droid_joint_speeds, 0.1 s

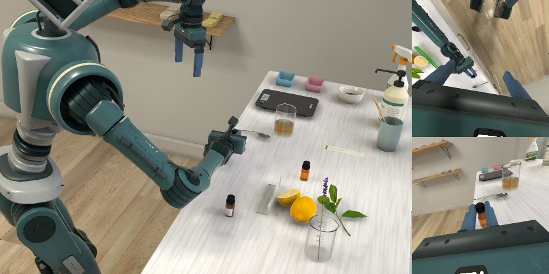R joints 42 33 -64 85 -107 1 -22, 600 -38 59, 69 71 -14, 72 -70 2, 20. L joints 113 7 -84 82 111 -101 78, 415 -35 314, 0 0 -100, 0 100 0, 110. Torso joints 420. Camera -399 -1580 994, 44 77 -46, 88 -46 8

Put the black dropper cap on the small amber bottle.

[0.08, 0.02, -0.14, -0.04, 0.05, -0.10, 0.03, 1.00, 0.00, 0.00, 0.00, 0.00, 0.00, 0.00, 0.00, 0.00, 0.000]
